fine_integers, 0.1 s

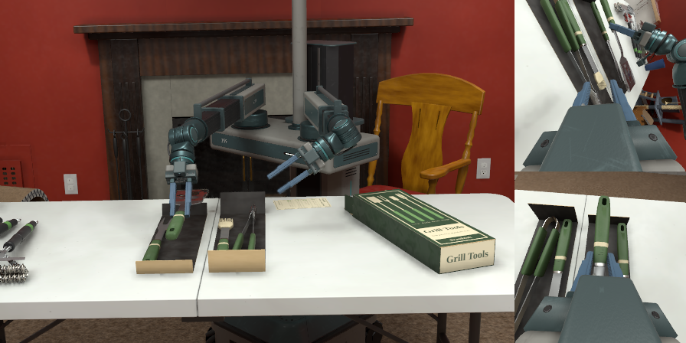R 786 331 99, 50 52 -69, 70 -71 -3, 27. L 509 413 136, 71 -46 -53, 16 -63 76, 38. Camera 1846 1724 663, -67 -70 -25, -72 70 -2
78599,33070,9853,-24345,-9772,-10275,2669,50913,41263,13635,21712,6025,8326,3763

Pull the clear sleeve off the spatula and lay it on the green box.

78717,34626,9841,-24566,-8406,-9941,0,50887,40881,13552,21659,6180,8141,3763
